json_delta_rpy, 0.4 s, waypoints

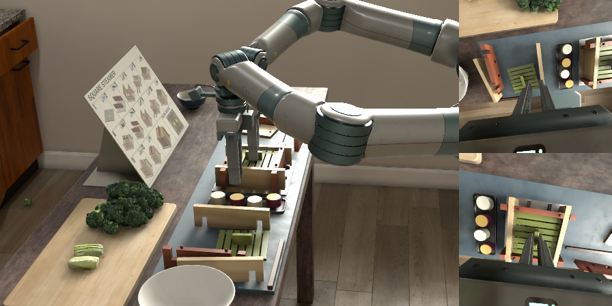R 655 0 79, 0 -1 -100, 0 -100 1, 10. L 643 286 165, 0 0 -100, 1 -100 0, 20. Base. Camera 303 1793 976, 20 -88 -44, -98 -20 -5

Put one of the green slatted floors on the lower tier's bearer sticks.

{"right": {"position": {"x": -0.6, "y": 0.2, "z": -12.1}, "grip": 0.00}, "base": {"forward": 0.0, "left": -0.1, "turn_left": 0.0}}
